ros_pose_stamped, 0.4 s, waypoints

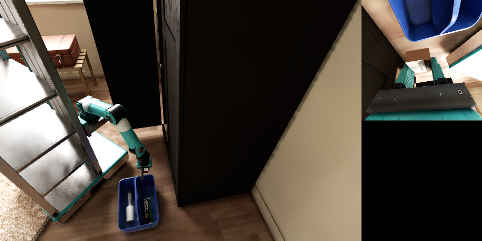R 229 -565 271, 15 19 -97, -67 74 4, 39. Camera -285 -1171 1452, 61 38 -69, 54 -84 2
pose: {position: {x: 0.2289, y: -0.5654, z: 0.2706}, orientation: {x: -0.355, y: 0.927, z: 0.060, w: 0.106}}
gripper: {position: 0.0391}

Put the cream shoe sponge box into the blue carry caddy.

pose: {position: {x: 0.2013, y: -0.5753, z: 0.2429}, orientation: {x: -0.380, y: 0.916, z: 0.045, w: 0.120}}
gripper: {position: 0.0357}
